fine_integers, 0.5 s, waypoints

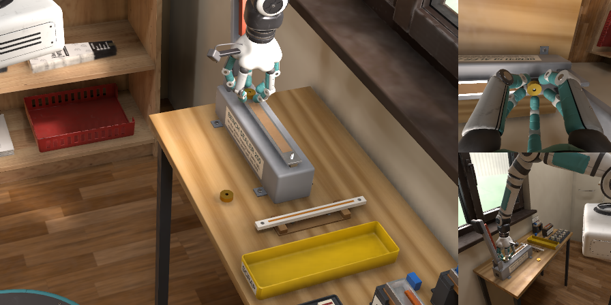R 619 -44 113, 3 13 -99, 92 39 8, 35, tips 0 -26 147, 24 -8 146, 15 21 146, -14 21 147, -24 -8 147. Base. Camera -294 -1063 1051, 50 59 -63, 80 -60 7
61875,-4388,11334,-17052,-25789,-1985,3481,0,-2557,14689,2407,-788,14648,1500,2071,14624,-1444,2050,14664,-2363,-782,14675,0,0,0

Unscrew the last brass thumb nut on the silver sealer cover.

61903,-4392,11270,-25632,-16389,-1556,2239,0,-1731,14693,1768,-551,14658,1174,1613,14630,-1069,1476,14678,-1684,-560,14689,-7,19,0
